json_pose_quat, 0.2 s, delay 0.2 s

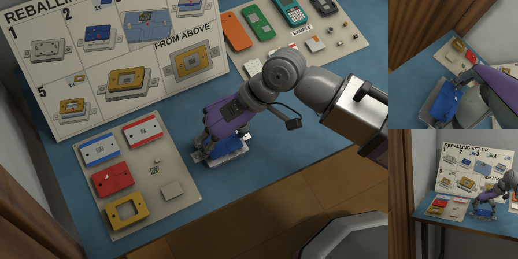R 592 264 29, 3 -2 -100, 26 96 -1, 74, tips 15 2 122, 25 90 122, 7 91 123, -8 29 64, -17 31 56. Base. Camera 360 587 931, 29 -30 -91, -65 -76 4
{"arm": {"position": [0.592, 0.264, 0.029], "rotation": [0.014, 0.132, 0.991, -0.007], "gripper": 0.074, "thumb": [0.015, 0.002, 0.122], "index": [0.025, 0.090, 0.122], "middle": [0.007, 0.091, 0.123], "ring": [-0.008, 0.029, 0.064], "little": [-0.017, 0.031, 0.056]}, "base": [0.000, 0.000, 0.000]}

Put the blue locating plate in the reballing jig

{"arm": {"gripper": 0.084, "thumb": [0.015, -0.004, 0.122], "index": [0.024, 0.097, 0.121], "middle": [0.006, 0.097, 0.123], "ring": [-0.008, 0.029, 0.068], "little": [-0.017, 0.031, 0.059]}}
